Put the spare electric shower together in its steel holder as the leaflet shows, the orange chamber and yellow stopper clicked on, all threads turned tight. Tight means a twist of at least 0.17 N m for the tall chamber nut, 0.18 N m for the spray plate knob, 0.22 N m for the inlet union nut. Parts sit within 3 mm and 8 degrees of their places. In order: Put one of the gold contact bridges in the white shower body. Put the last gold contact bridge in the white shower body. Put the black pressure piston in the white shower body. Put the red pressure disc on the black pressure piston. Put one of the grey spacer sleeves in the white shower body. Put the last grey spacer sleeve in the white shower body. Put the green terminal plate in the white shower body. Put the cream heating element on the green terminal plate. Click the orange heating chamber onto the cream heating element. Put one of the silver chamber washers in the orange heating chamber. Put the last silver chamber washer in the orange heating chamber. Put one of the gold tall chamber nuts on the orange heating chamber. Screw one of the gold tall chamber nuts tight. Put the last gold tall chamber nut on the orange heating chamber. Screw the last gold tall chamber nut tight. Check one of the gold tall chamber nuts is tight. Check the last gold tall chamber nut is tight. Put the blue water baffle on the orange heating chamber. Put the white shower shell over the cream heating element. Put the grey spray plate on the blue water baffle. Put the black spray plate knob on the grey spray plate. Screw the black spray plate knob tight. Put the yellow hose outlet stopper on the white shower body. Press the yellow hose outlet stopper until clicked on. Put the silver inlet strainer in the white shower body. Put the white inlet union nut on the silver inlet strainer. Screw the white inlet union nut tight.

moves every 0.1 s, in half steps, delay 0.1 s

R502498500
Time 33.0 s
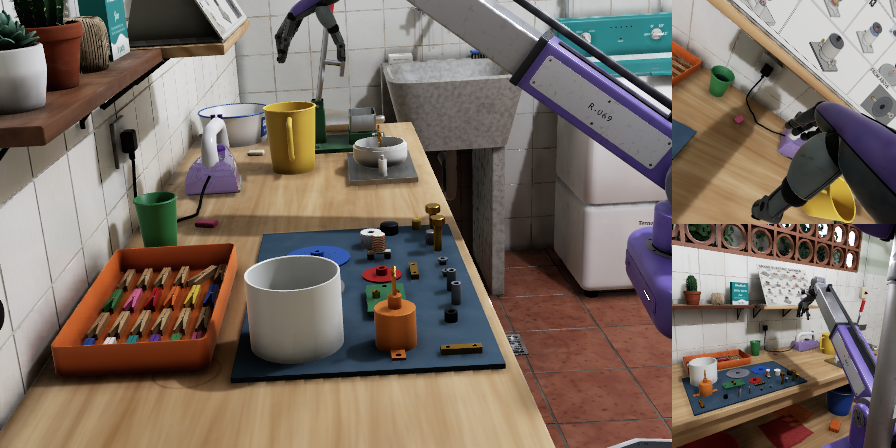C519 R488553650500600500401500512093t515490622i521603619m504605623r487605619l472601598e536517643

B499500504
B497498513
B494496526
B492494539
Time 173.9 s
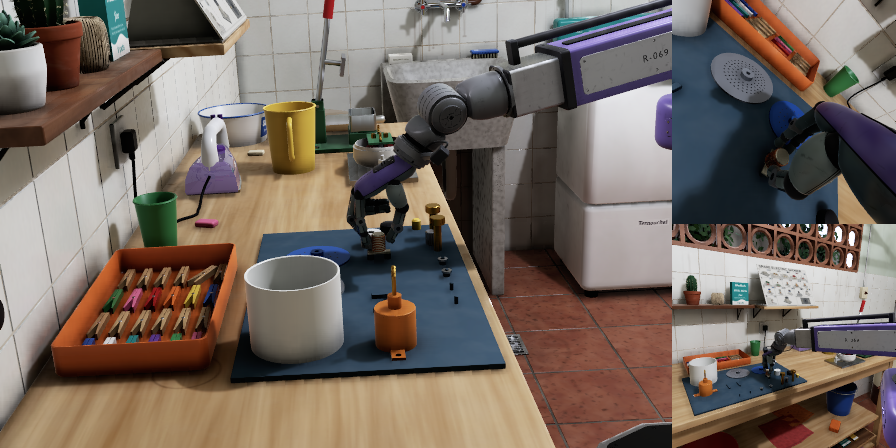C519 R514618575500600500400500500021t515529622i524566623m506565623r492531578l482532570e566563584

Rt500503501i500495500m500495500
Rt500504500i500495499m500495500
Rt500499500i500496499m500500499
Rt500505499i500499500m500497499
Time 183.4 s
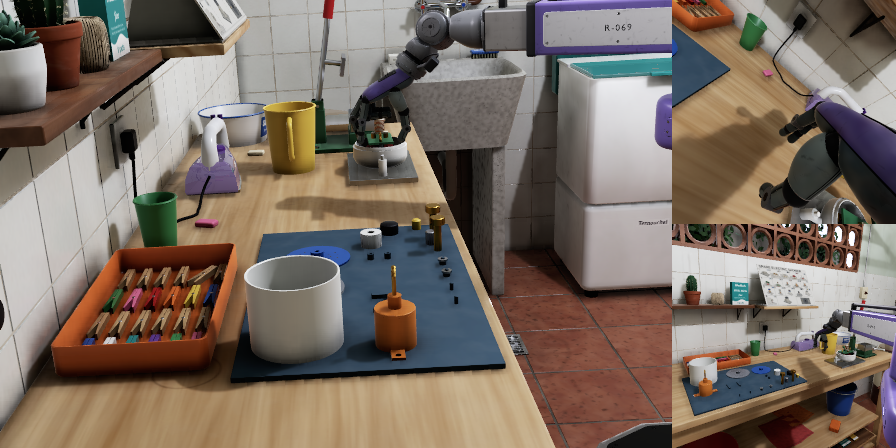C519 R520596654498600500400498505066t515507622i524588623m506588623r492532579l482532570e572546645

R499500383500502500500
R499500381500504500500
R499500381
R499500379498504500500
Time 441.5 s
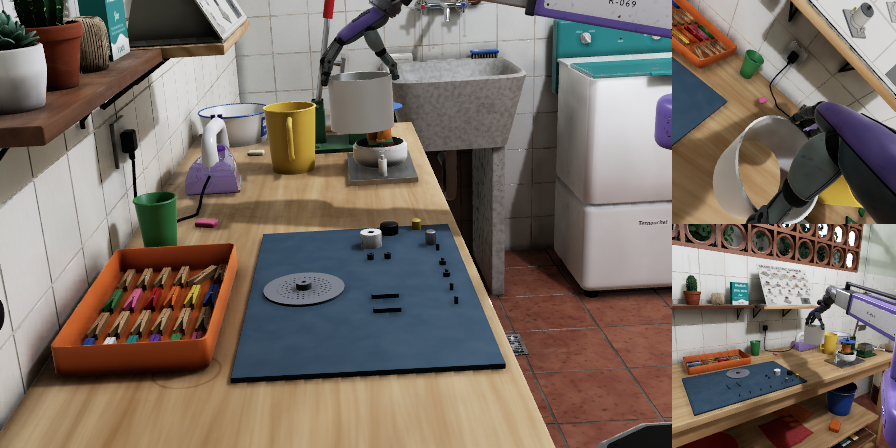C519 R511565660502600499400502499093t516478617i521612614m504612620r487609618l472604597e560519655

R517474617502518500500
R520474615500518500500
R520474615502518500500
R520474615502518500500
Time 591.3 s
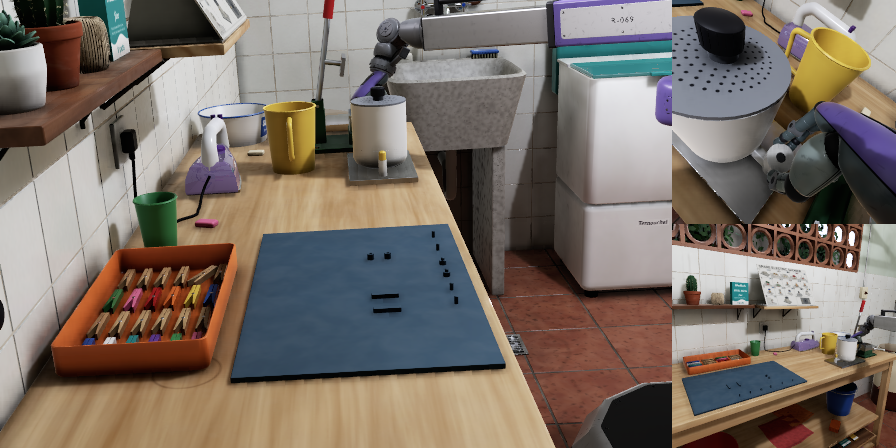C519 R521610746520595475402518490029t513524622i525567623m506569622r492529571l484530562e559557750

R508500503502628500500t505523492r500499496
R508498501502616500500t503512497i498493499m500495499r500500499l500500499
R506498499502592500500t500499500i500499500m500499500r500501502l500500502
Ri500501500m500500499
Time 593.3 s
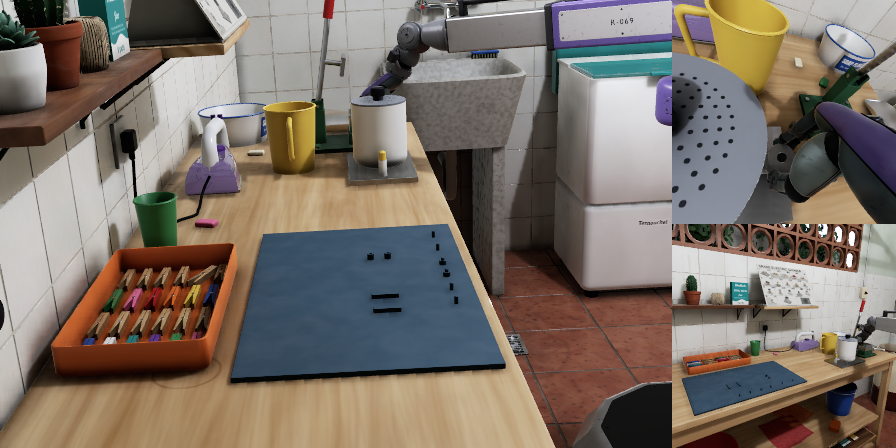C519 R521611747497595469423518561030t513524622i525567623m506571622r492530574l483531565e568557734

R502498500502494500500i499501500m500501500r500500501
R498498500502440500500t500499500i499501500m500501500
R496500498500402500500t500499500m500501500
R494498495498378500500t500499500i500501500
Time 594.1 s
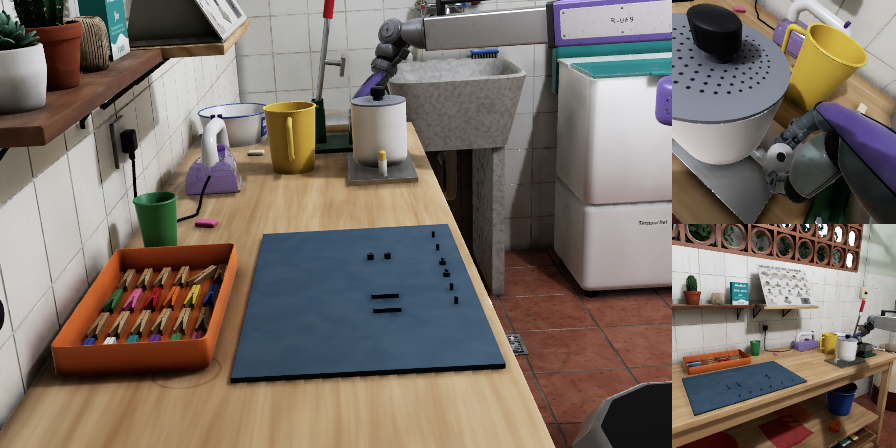C519 R521611746525595483408517464031t515523623i524568623m506571623r492531577l482532569e553557754

R502496498498506500500t500503499i500497499m500499499
R504498500498558500500t500511497i499492499m500496498r500499498l501500500
R506498503500598500500t501519494i499489498m500492497r500499496l501499496
R508498505500618500500t503524492i498487497m500489497
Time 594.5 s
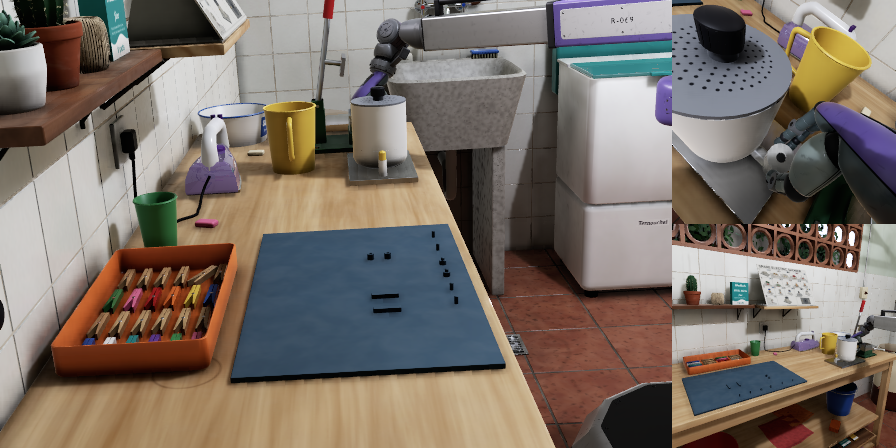C519 R521611746519595476402518491029t514524622i524567623m506570623r492531577l483532568e559557750

R508498503500626500500i498487497r500499496l501499496
R508496503502614500500t502511498i499493499m500495499r500500499l501500500
R506496501502592500500t500499500i499500500m500501500r500500502l500501502
Ri499501500
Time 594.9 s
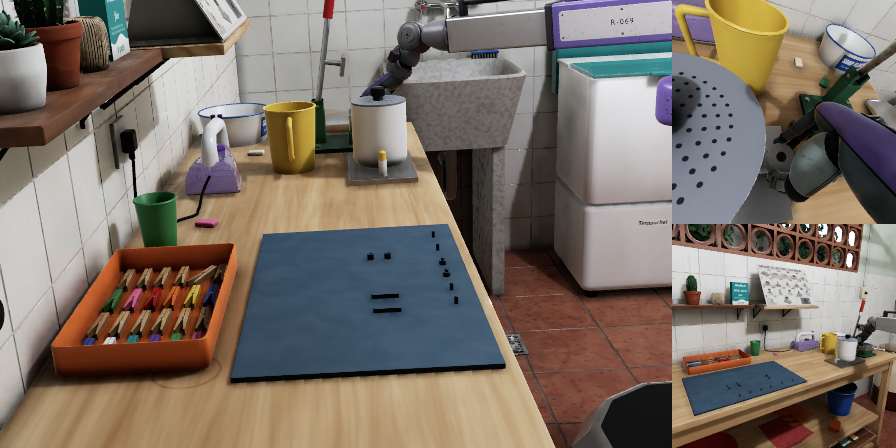C519 R522611747497595469423518561030t514524622i525568624m507570623r492531575l483531566e568557735

R502498498502494500500t500499500m500501500l500500502
R498498500502440500500t500499500i500501500m500501500
R496498498500402500500t500499500l500500501
R494498495500378500500t500498500i500502500m500503500
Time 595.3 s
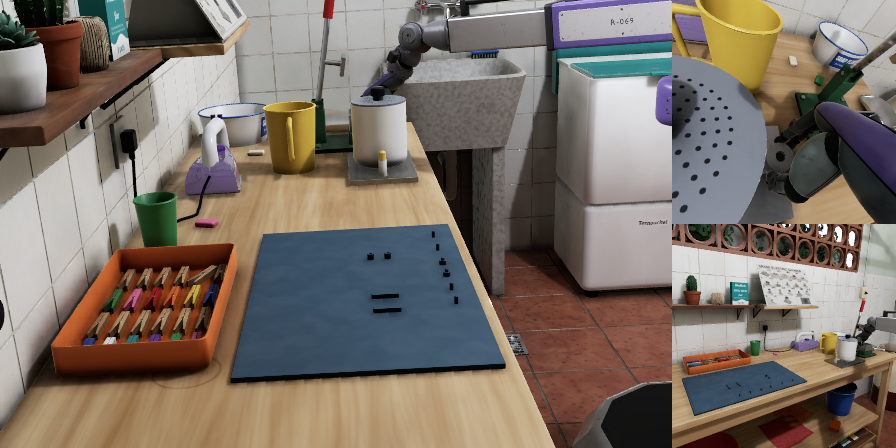C519 R522611747506595470409517538034t513522622i525570624m506572623r492531577l483531568e566557740

R495498493498370500500m500501500
R495496493498382500500t502506500i499494500m500495500r500501501l500501503
R497496494498406500500i499494500
Rt501506500m500494500
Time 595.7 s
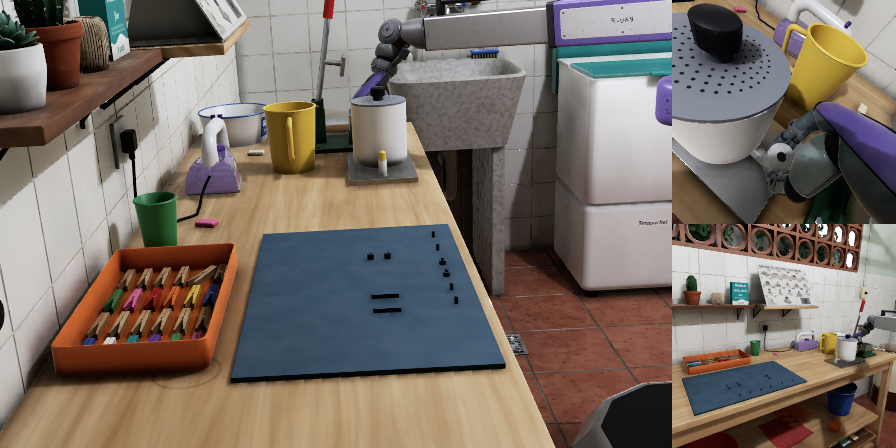C519 R521611746525595483409518464031t515523623i524569624m506570623r492532578l482532570e553557753

R502496498498506500500t500506498i499493499m500498499l500500501
R504498502498558500500t500515495i499490498m500494497r500499496l500499498
R506498505500598500500t502523492i498486497m499490496l501499496
R508498505500620500500t503524492i498486497m499489496r500499496l502499496
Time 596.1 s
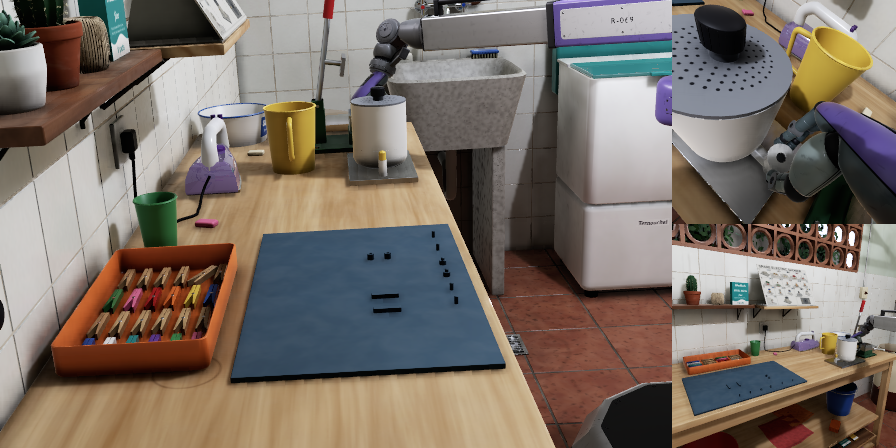C519 R521611746520595476402518490029t514524622i524567623m506569623r492531576l482531568e559557750

R508496503502628500500t503523493r500499496l502500496
R508496503502614500500t501511497i499493498m500495498r500500499l500500499
R508496501502590500500t500499500i499500500m501500500r500500502l499500502
Ri500501500
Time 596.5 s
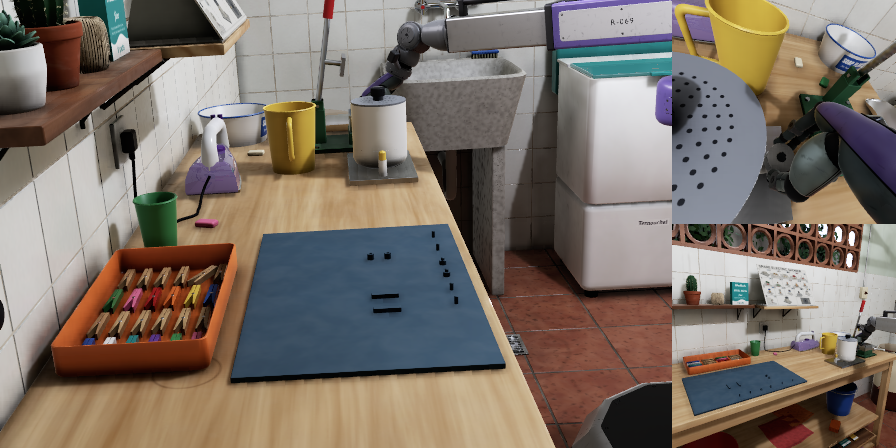C519 R522611747497595469423518561030t514524622i525568623m506570623r492531574l483531565e568557735

R502496500502494500500t500499500m500501500
R498498500502442500500t500499500i499500500
R494500497500402500500t500499500i499500500m500501500
R492498495500378500500t500498500i500501500m500502500
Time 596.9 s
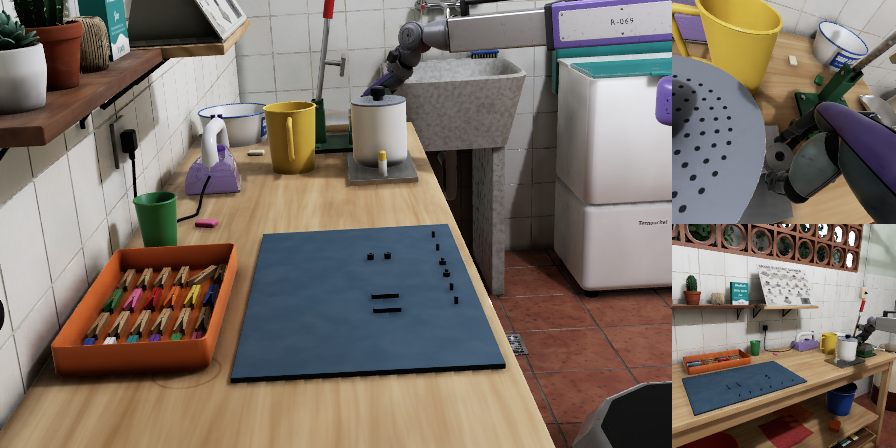C519 R522611747506595470409518538034t514522622i524570624m506572623r492531576l482531567e566557740

R495498493498370500500m500502500
R497496494498384502500t500499500m500501500
R497496494498408502500t500501500i500501500m500499500l500501501
R499496494498438500500t501502500i499503500m500499500r500501501l500501502
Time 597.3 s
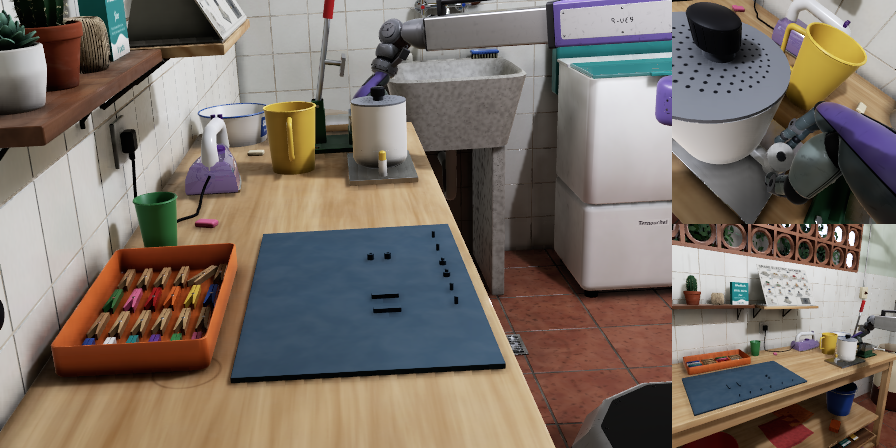C519 R521611746525595483408517464036t514521622i525571624m506573623r492531576l482531567e554557753

R500496496498468500500i499502499l500501503
Rr499500501
hold
hold
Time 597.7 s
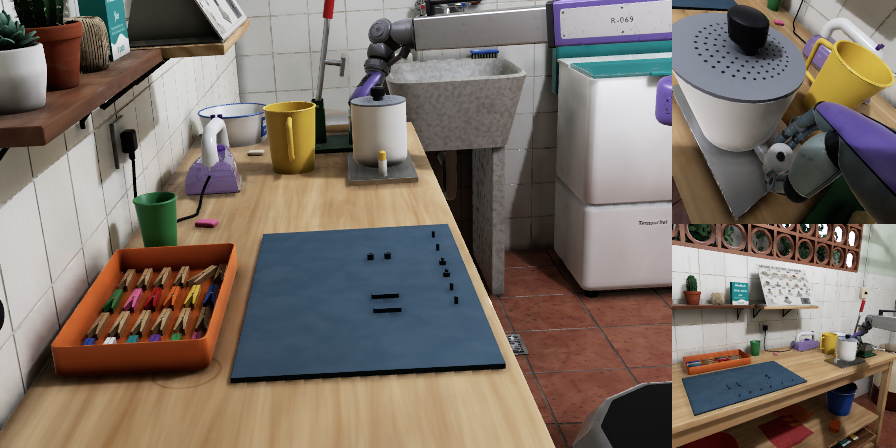C519 R521610746527595486414517452034t515523622i524573623m506572623r491531578l482532570e550557755

Rt500503500m500498500
R500498498t500506500i500497500m500495500
hold
Rt500500499i500497500m500500499
Rt500500499i500497500m500501499
Ri500497500
Ri500497500
R500498498t501506499i499500500m500498500
Rt501513497i499497499m500495499r500499496l501500498
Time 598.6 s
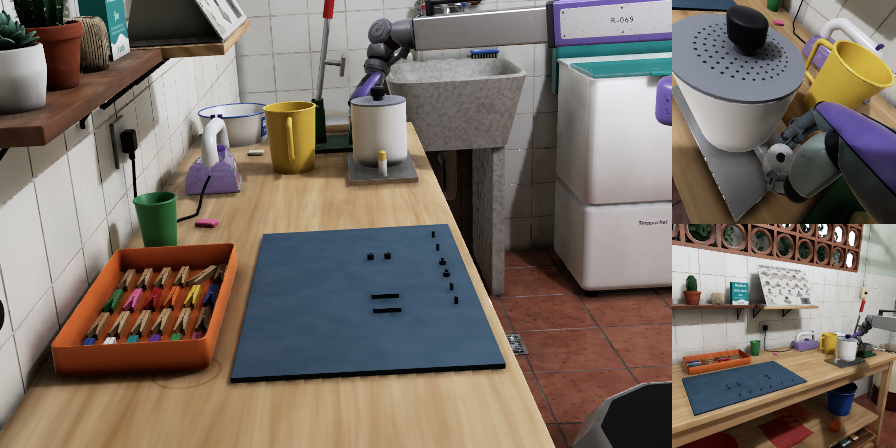C519 R521611746527595485414517452032t515523622i523569623m506571623r491531578l482532570e550557755

Rt501511497l502499496
R500498498500504500500t501511497i500496499r501499496
R500498500500524500500t501513497i500495500m500495499r500499496l502500496
R502498500500550500500t501515496i499494499m500494498r500499496l502500496
R504498502500584500500t502517495i499494499m499493498r500499496l501500496
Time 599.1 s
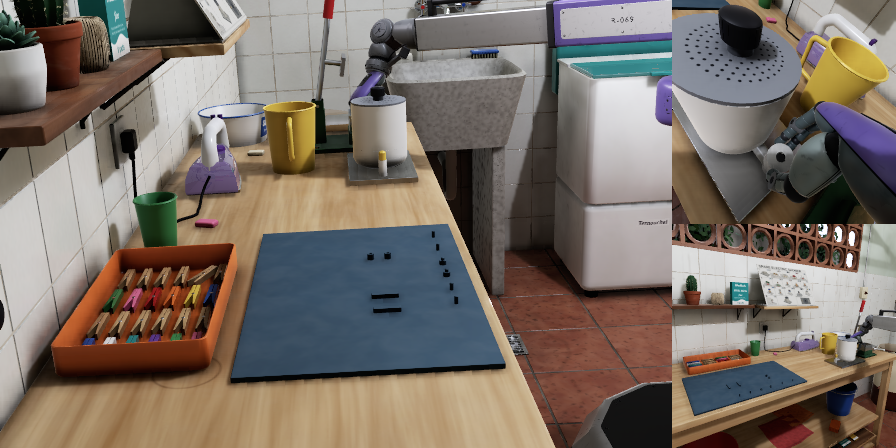C519 R521611746525595481408517465030t514524622i524568623m507570622r492530573l483531564e554557754

R506500503500612498500t503520494i499493498r500499496l501499496
R508500503502626500500t504522493i499492498m499492497r500499496l500499496
R508500503502624500500t503516496i499494499m500494498l500500498
R506498501502606500500t501505499i499498500m500498500r500500501l500501501
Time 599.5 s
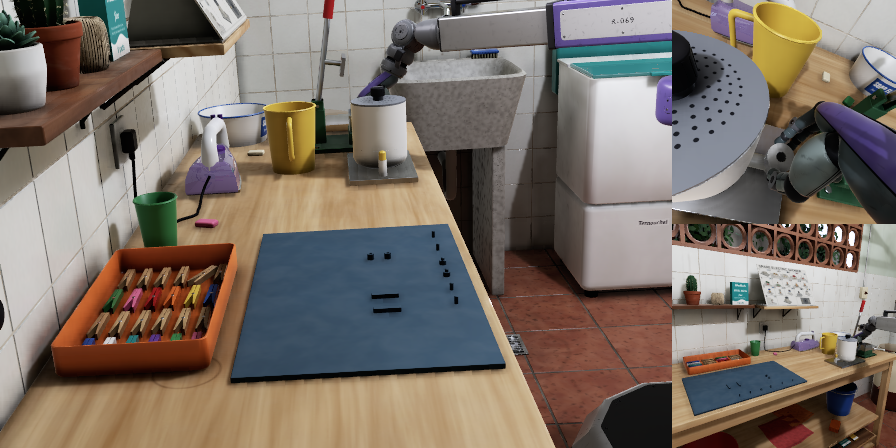C519 R522611747505595469410518541029t514525622i524568623m506570622r492528568l483530559e566557740

R504498500502574500500t500499500i499500500m501500500
R502500500502520500500t500499500i500501500m500501500r500501502l500500502
R500500500502468500500t500499500
R496500500502420500500l500500501
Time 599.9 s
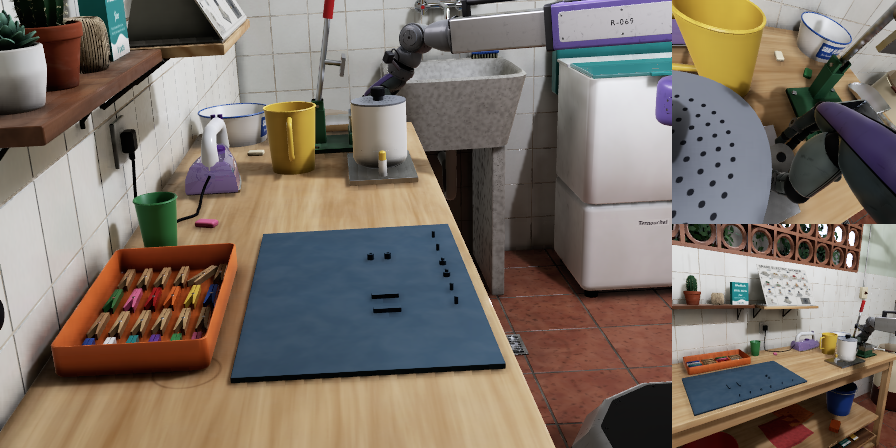C519 R522611747498595469421518559033t514523622i524570623m506571623r492529571l483531561e568557735

R494498495500390500500
R494498495500372500500
R494496495498374500500t501501500r499502507l499502510
R497496494498394502500i500496500m501501500
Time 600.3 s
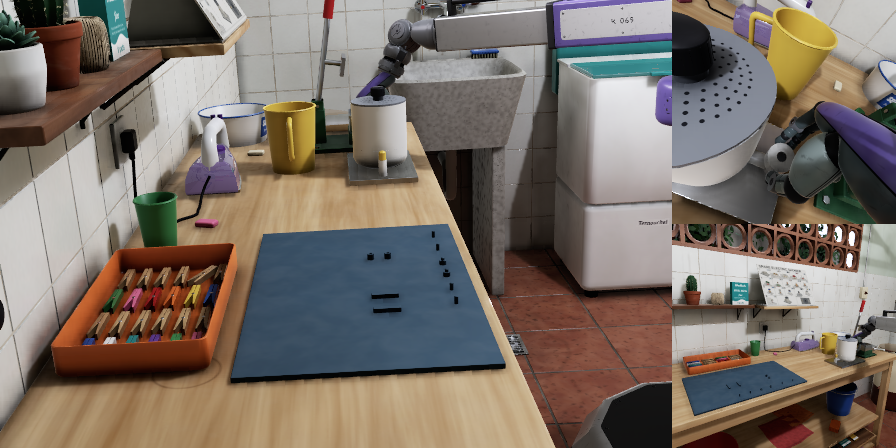C519 R521611746518595476402518497034t514522622i524570623m506572623r492529571l483531562e562557746

R498496496498424502500
R500498498498480500500i500496500
R502498500498532498500t500506499i499499500m500498500l500500501
R506498503500580498500t501514497i499496499m499494499r501499496l501499498
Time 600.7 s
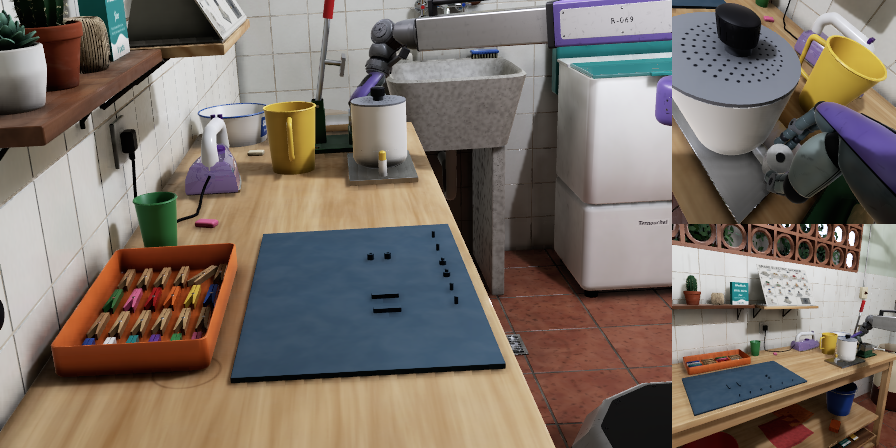C519 R521611746525595481408518466033t515522622i524568623m507572623r491532579l482532570e553557754

R508498503500610500500t502520494i498492498m499491498l502499496
R508498503502626500500t503522493i498489497m499491497r500499496
R508498503502626500500t502516495i499491498m500494498
R506498501502606500500t501505499i500497499m500498499r500500501l500500501
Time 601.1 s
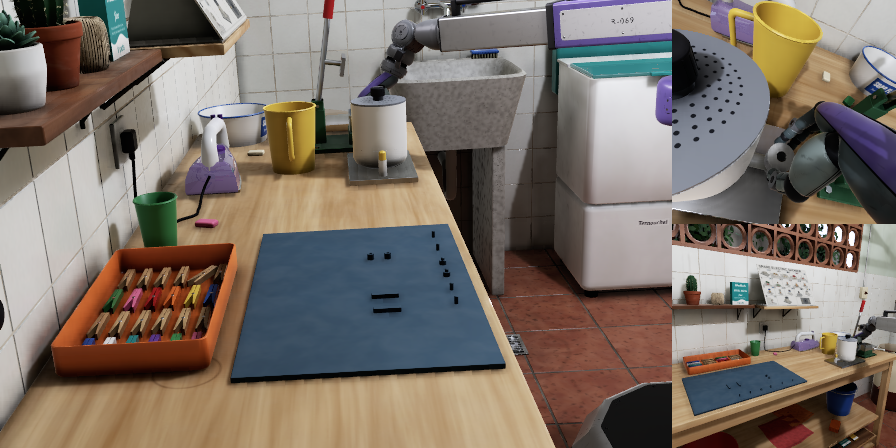C519 R521611747508595469407518532029t514525622i524568623m506570622r492531575l483531566e564557744

R506498501502574502500t500499500i500501500m500501500l499500502
R502498500502518500500t500499500m500501500
R498498500502466500500t500499500i500501500m500501500
R496498500500418500500t500499500i500501500m500501500
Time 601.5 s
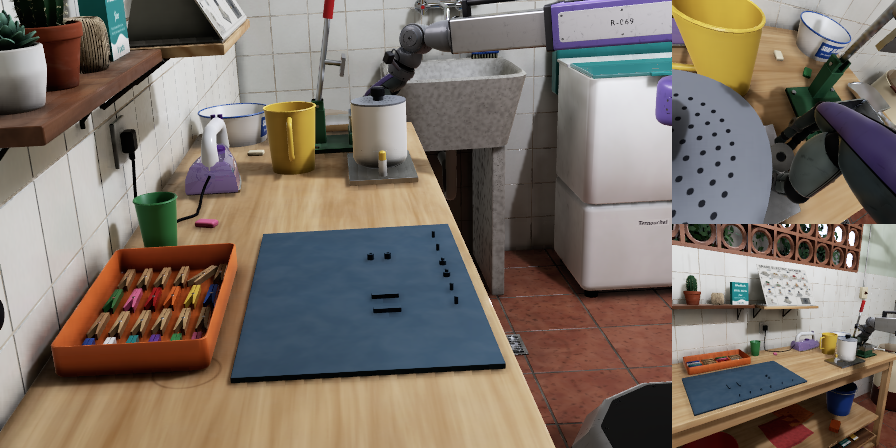C519 R521611747498595469421518559033t514523622i524570623m506571622r492531576l482531568e568557735

R494498497500390500500t500499500
R494498495500374500500
R495496493500374502500t501503500i499499500m500499500r500501501l500501503
R497496494498394502500t501506500i499496500m500496500
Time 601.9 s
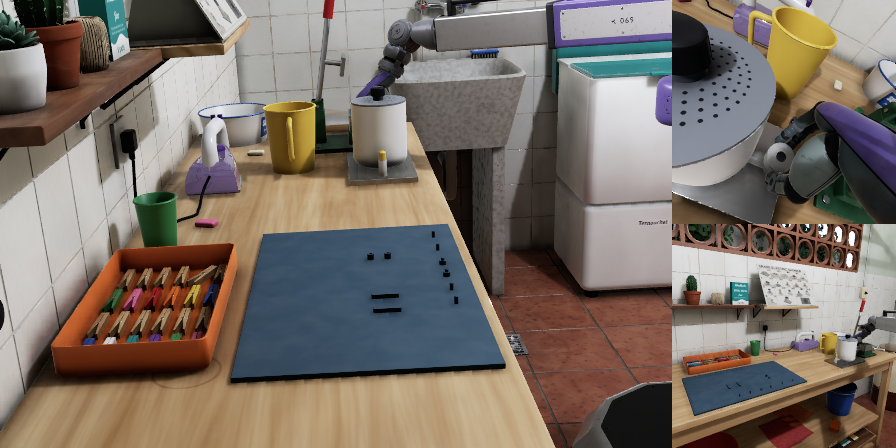C519 R521611746521595477403518487034t514522622i524570623m506572622r492531577l482531569e558557750

R498496496498424500500t501501500
R500496498498478500500i500499500m500496501
R502496500498530500500t499509497i500497499m500498499l501500500
R506498503500580500500t500519495i499493499m500495498r500499496l501500497
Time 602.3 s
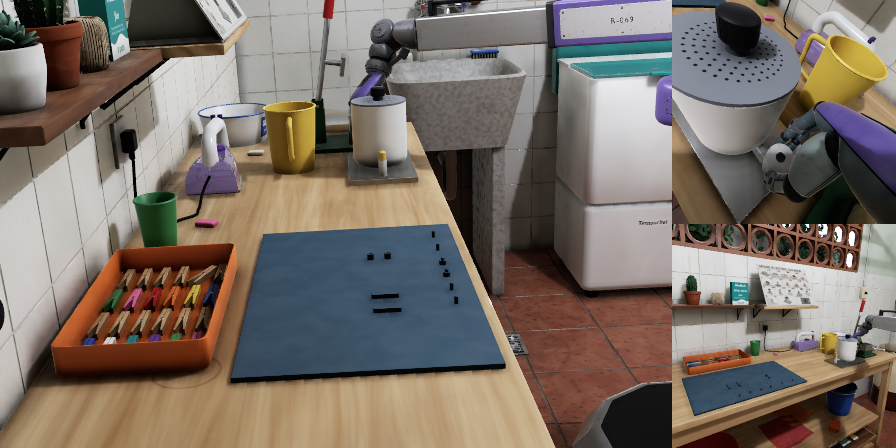C519 R521611746525595482408517466032t515523622i524569623m506569623r492532578l482532570e554557754

R506498503500610500500t502524492i499490498m500491496l502499496
R508498503500626500500t503522493r500499496
R508498501502626500500t503517495i499492498m500493497l501500498
R506498501502604500500t501505499i499497499m500498499r500500501l500501501
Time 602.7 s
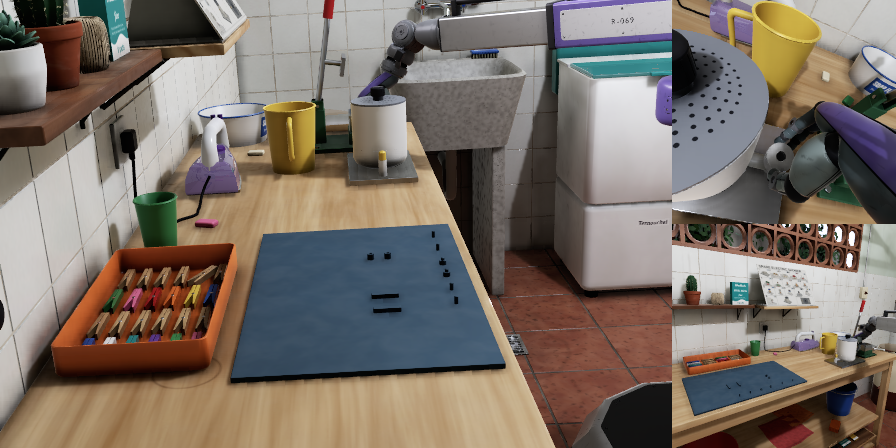C519 R522611747508595469407518532029t514525622i524569623m506570622r492531574l483531566e564557744

R504498500502574500500t500499500i500501500m500501500
R500498500502520500500t500499500l500500502
R498498498502466500500t501499500i500501500m500501500
R496500498500418500500i500501500m500501500l500500501
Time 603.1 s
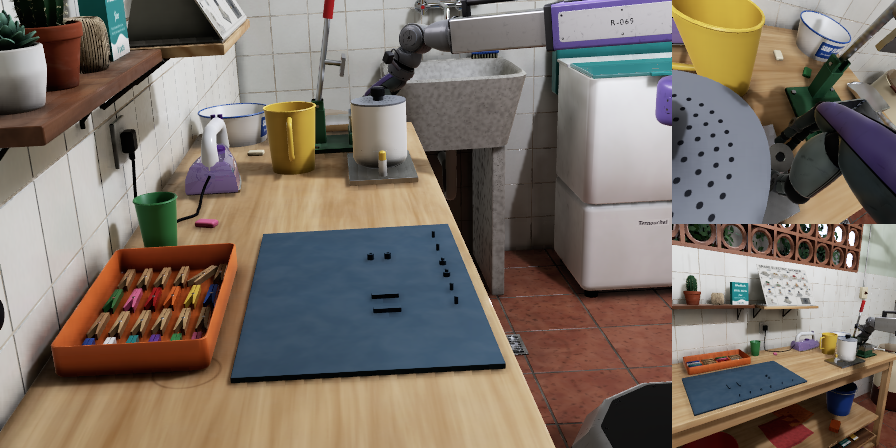C519 R522611747498595469421518559033t513522622i524570623m506571622r492531576l482531568e568557735

R494498495500388500500
R494498495500374502500
R494496495498374502500t501502500i499499500m500501500r499500502l500501503
R496496496498394502500t501501500i499496500
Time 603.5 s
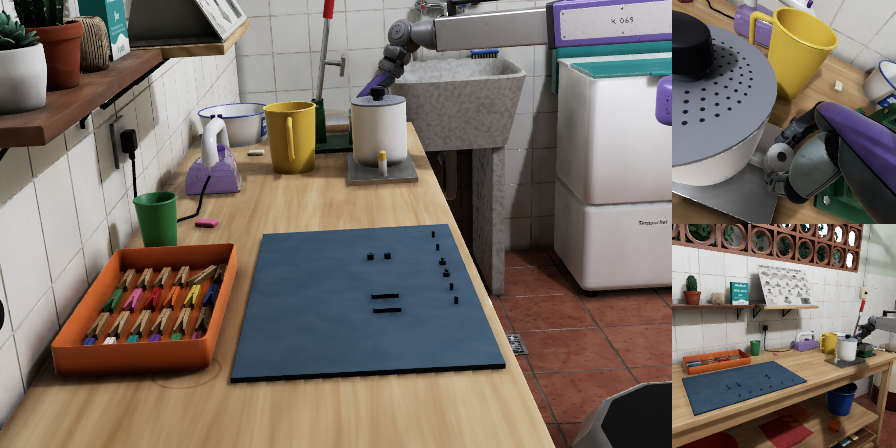C519 R521611746518595475402518497034t514522622i524571623m506572622r492531576l482531568e562557747

R498496496498424500500
R500496496498480500500
R502498500498532500500t500509498m500497499r500500499l501500500
R506498503500580500500t501517495i499493498m500493498r500499496l501500497
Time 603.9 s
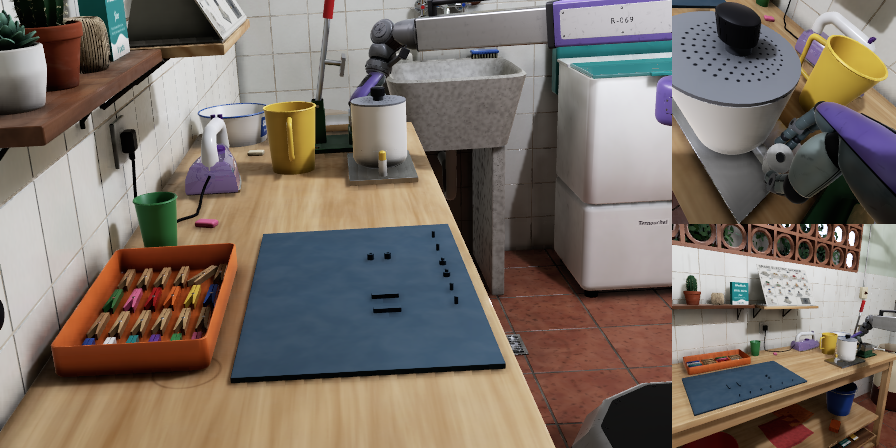C519 R521611746525595481408517466033t514522622i524569623m506572622r491531578l482532570e554557754

R508498503500610500500t503523493i499490498m500490498l502499496
R508498503502624500500r500499496l502499496
R506498501502624500500t503516496i499492499m500494499l501500498
R506498499502606500500t501505499i499497499m500498499r500500501l500501501
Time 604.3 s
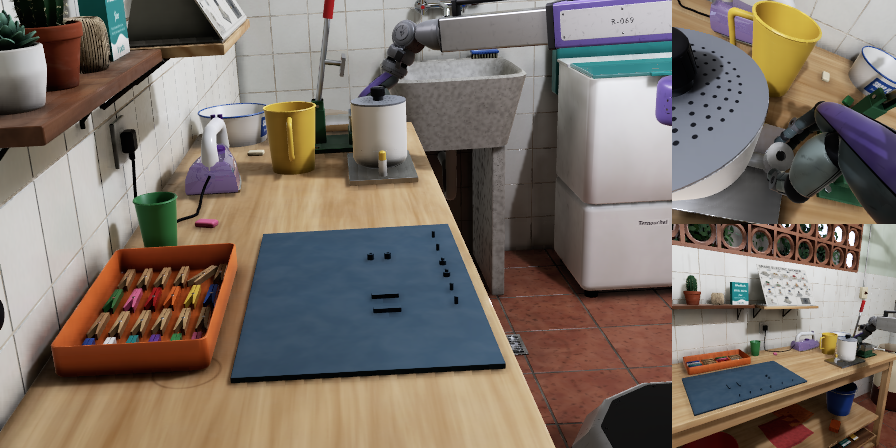C519 R522611747505595469410518541030t513525622i524569623m507570622r491530575l483531565e566557740

R504498498502576500500t500499500i499500500m500500499l499500502
R500498500502520500500i500501500m500501500l499500502
R498498500502466500500
R496498500500418500500l500501501
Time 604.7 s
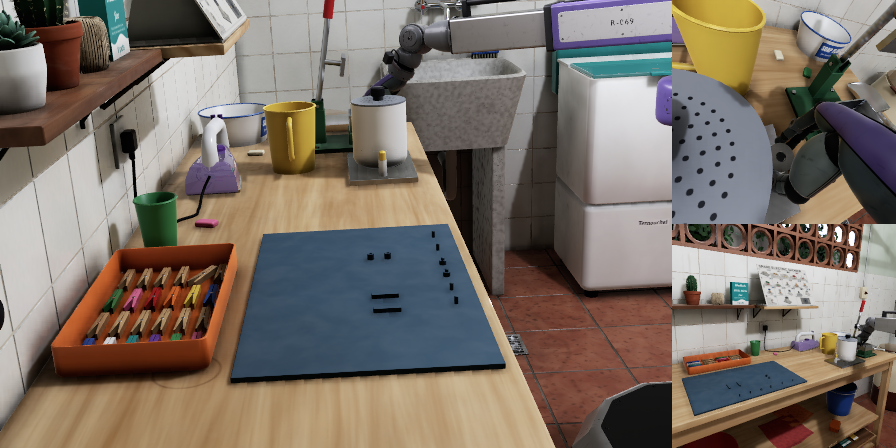C519 R522611747498595469421517559033t513522622i524570623m507572622r491530576l482531567e568557735

R494498497500388500500m500499500
R494498495498374500500
R495496493498374502500m500498500
R497496494498394502500m500498499
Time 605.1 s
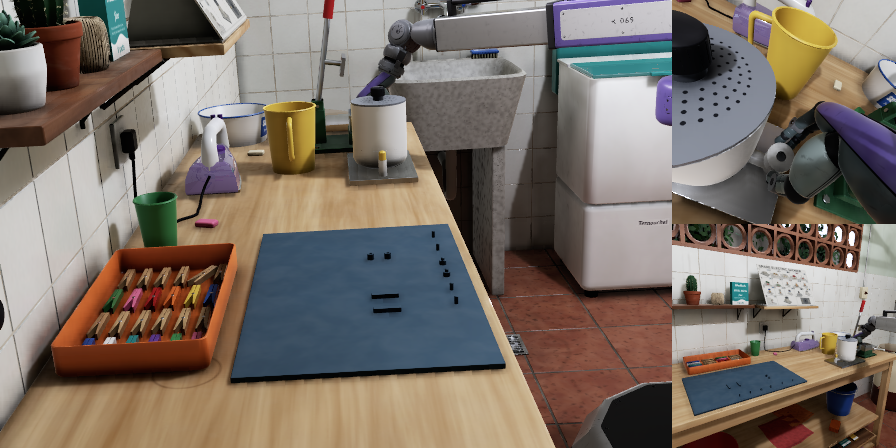C519 R521611746521595477403518486033t514522622i524570623m507571622r491530576l482532568e558557750

R499496494498420502500
R500496496498454500500t500502499
hold
hold
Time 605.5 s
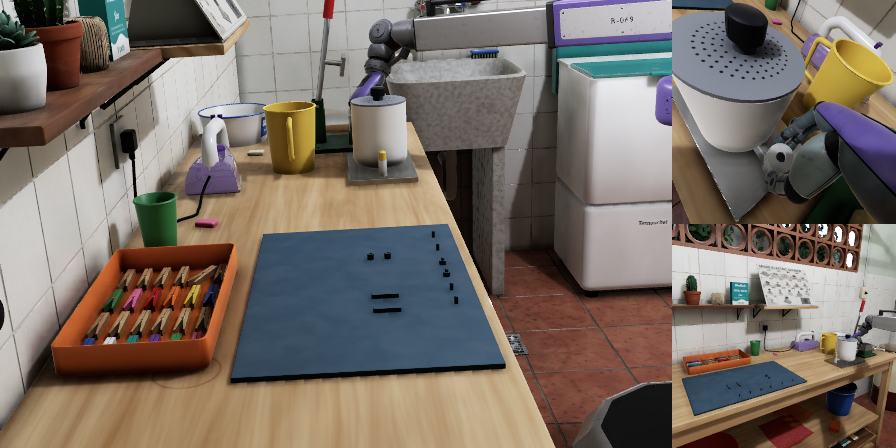C519 R521611746527595485414517452033t514522621i524570623m507570622r491530576l482532568e550557755

Rm499498500
Rt500502500
Rt501500501i499496500m500503501r500501502l500501503
Rt501499501i499494500
R500500498t501501500i500496500m500501501
Rt502509498i500496499m500496499r500500498l501500500
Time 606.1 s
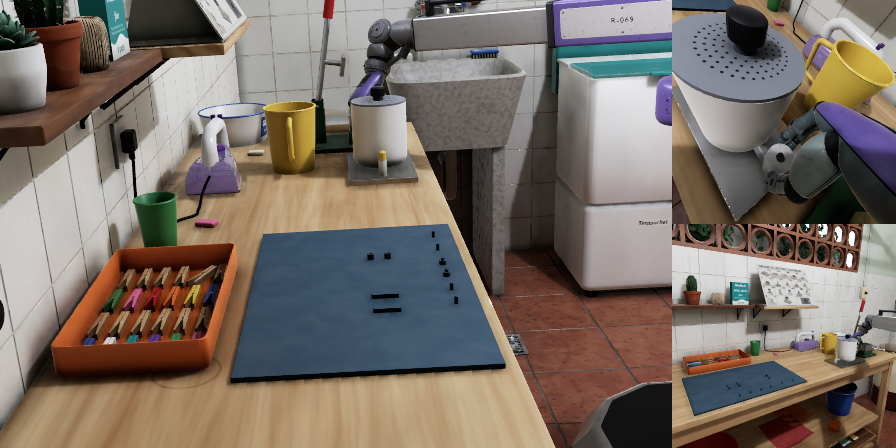C519 R521611746527595485414517452034t514521622i524568624m506573623r491531578l482533570e550557755

Rt502517496i499493498m500492498r500499496l501499497
R502498498t502517495m500493498l502499496
R502498498502512500500t501513497m500496499r500499496l502499496
R502498500502536500500t502514496i499492498r500499496l502499496
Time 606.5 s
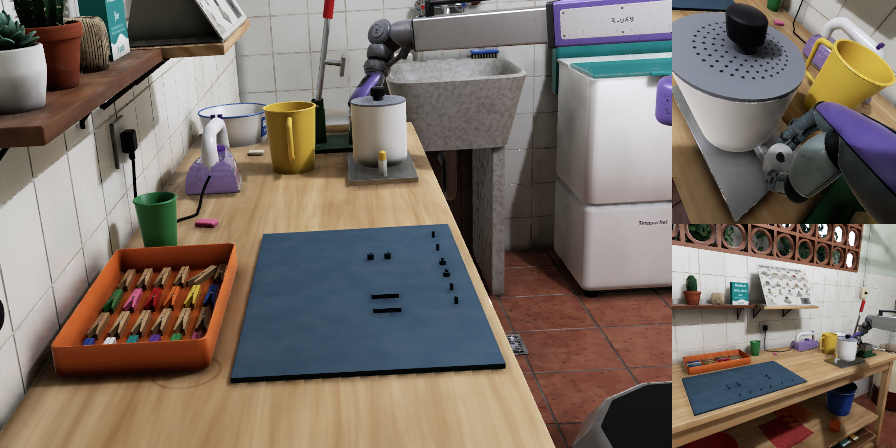C519 R521611746527595485414517452030t514524622i524568623m506569622r491530575l483532567e551557755

R504498502500568500500m500495498r500499496l501499496
R504498502500600500500r500499496l501499496
R506498503500620500500t503517495m500494498r500499496l501499496
R508498503502626500500t503519494i498490498m499493498r500499496l500500497
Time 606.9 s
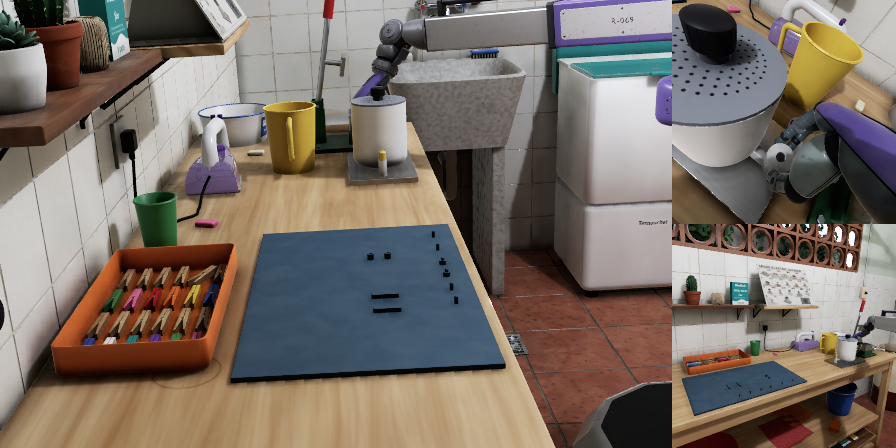C519 R521611746517595473402518500030t513524621i524568623m506569622r492529571l484530561e562557746

R508498501502616500500t502510498i499495499m500497499r500500499l500500499
R506498501502592500500t500499500i500499500m501500500r500501502l500500502
Ri501500500m501500500
R500498498502494500500t500499500i500501500m500501500
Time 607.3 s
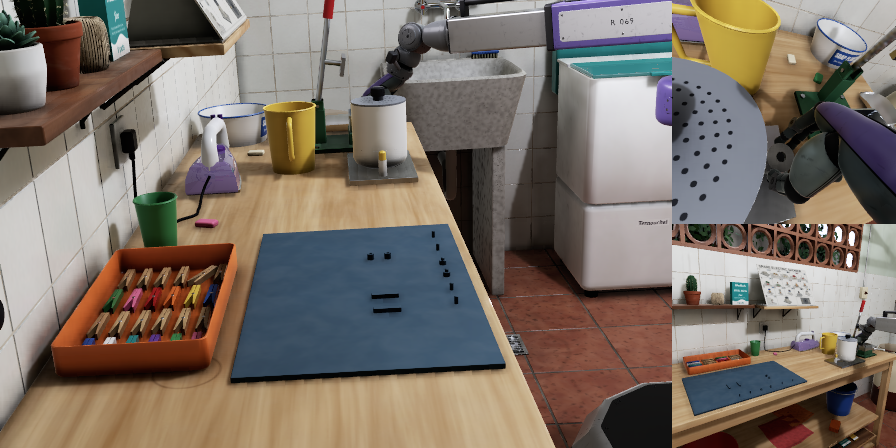C519 R522611747496595468426518565032t513523622i525569623m507570622r492529571l484530560e568557733

R498500498502440500500
R496500498500402500500
R494498497500380500500
R494498495500372500500
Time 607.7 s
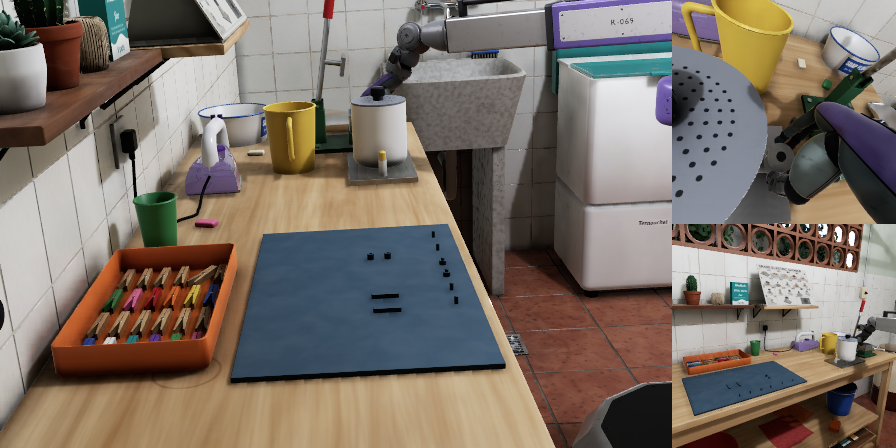C519 R522611747506595470409518538033t513522622i525570623m507572622r492530572l484530561e566557740

R497496494498382502500t502501500i499497500m500501500r500502506l498502510
R497496494498406502500i499496500m500502501
Ri499496500
R502498500498506500500t500506499i500499500m500499500l500501502
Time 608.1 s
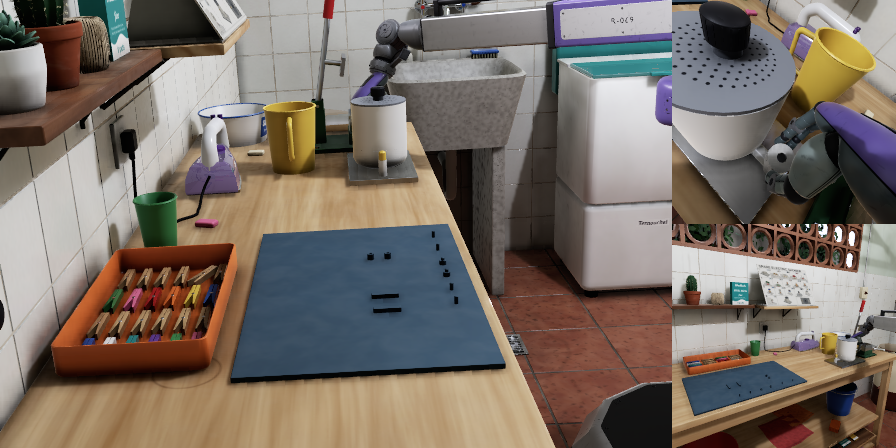C519 R521611746526595484410517459034t515521622i524568623m507573623r492531577l482531570e552557754

R504498502498560498500t500514497i499495499m499494498r500499497l501500498
R506498503500598498500t501522494i499491498m499490497r500499496l502499496
R506498503500618500500i498489497m499491497r500499496
R508498503502626500500t503521493i498488497r500499496l502500496
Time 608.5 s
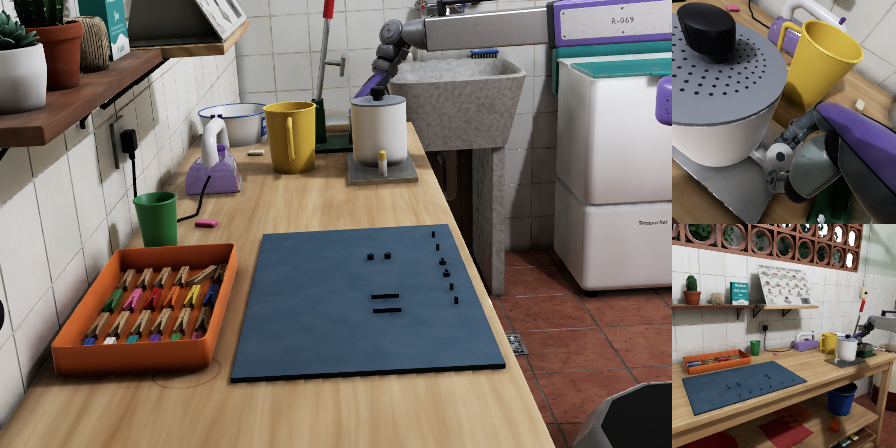C519 R521611746518595474402518500030t513524622i524568623m506570622r492531575l483531567e562557747

R508498501502618500500t502511497i499494499m500496499r500500499l501500499
R506498501502594500500t500499500i500500501m501500500r500500502l499500502
R504498500502548502500i500501500m500501500
R500498500502492500500t501499500i500501500
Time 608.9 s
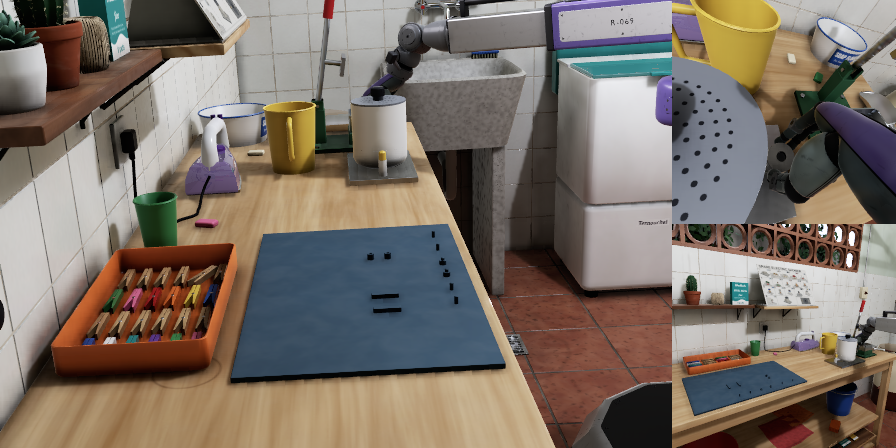C519 R522611747496595468426518565032t513523622i524569624m506571622r492530575l482531567e568557733

R498500498502440500500i500500499
R494500497500402500500i500500499
R494498495500380500500
R494496495500370500500
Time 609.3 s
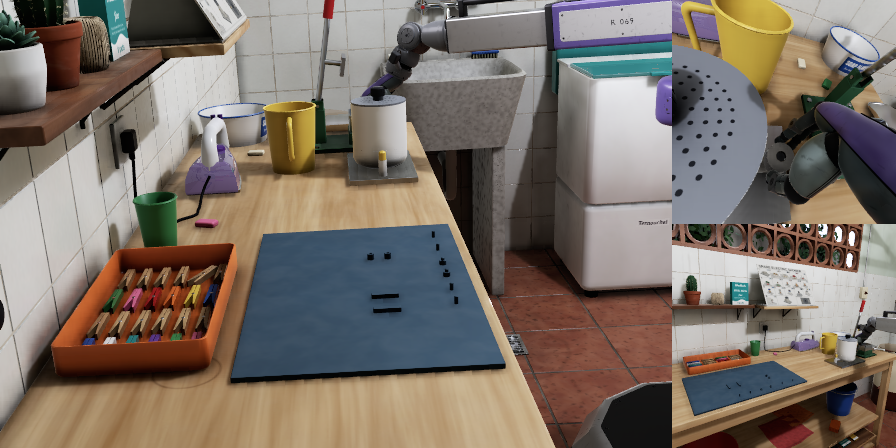C519 R521611746509595470406518528034t514522622i524570623m506572622r492530576l482531568e563557744

R497496494498382502500t501500500i500496500m501502501r499501502l500502503
R497496494498406502500
Ri500496500
R500496500498506500500t500505500i499499500m500498500
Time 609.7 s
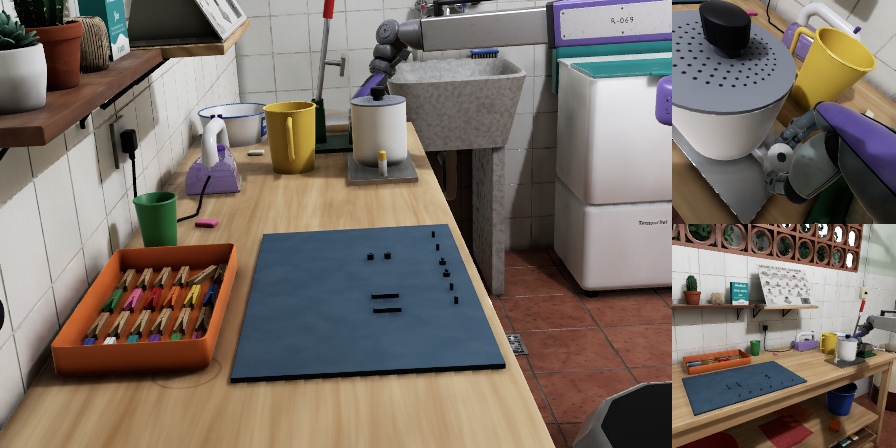C519 R521611746526595484410517459034t515522622i524568623m507573623r491531578l482532570e552557754

R504498502498558500500t501513497i499496499m499494498r500499496l501499498
R506498505500598500500i499495499l502499496
R508498503500620500500t502514496i499493498m500495498r500499496
R508498503500628500500t503514496i498491498m500495499r500499496l502500496
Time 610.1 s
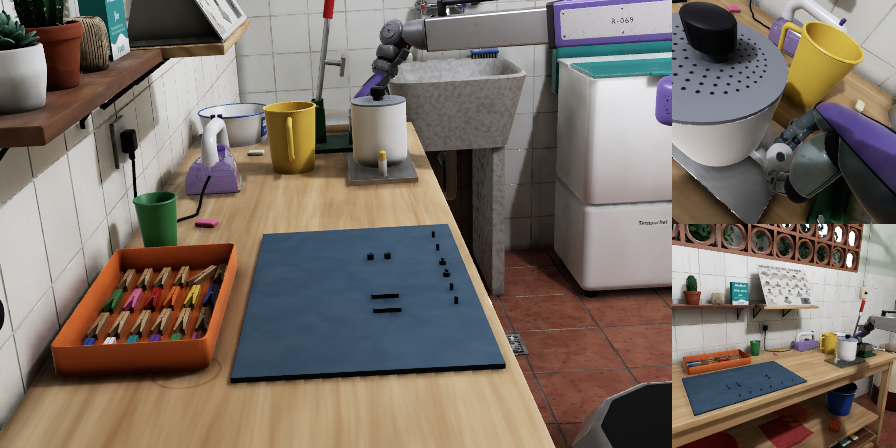C519 R521611747520595476402518490030t513524621i524568623m506570622r491531576l482531568e559557750

R506498501502616500500t503507498i499496499m500498499r500500499l501500499
R504498498502592500500t503499500i500500501m499500500r500500502l499500502
Rt505498501m500501500
R498500496502494500500t504499501i499500500m500502501
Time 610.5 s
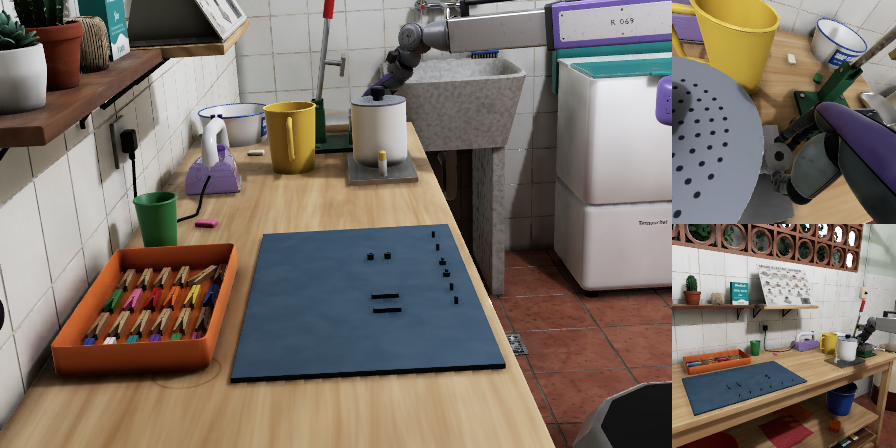C519 R522611747497595468422518560030t509524621i525570623m506569621r491530574l483531565e568557735

R496500498502440500500t502500500i500500499
R496500498500402500500i500500499m500501500
R494498495500380500500
R494498495500374500500
